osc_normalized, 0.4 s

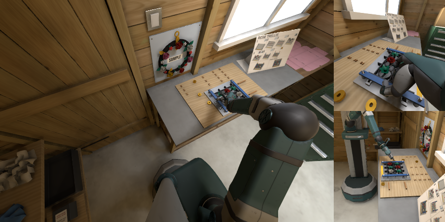R 541 471 890, -4 57 -82, 100 7 1, 19, tips 18 24 111, 16 73 115, 6 44 80. Base. Head 63 63. Camera -31 230 1585, 21 41 -89, 89 -45 0

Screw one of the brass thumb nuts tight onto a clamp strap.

[0.000, 0.000, 0.000, 0.000, 0.000, 0.000, -1.00, -0.011, -0.156, 0.025, 0.042, 0.128, 0.019, 0.011, 0.339, 0.181, 0.000, 0.000, 0.000, 0.000, 0.000]
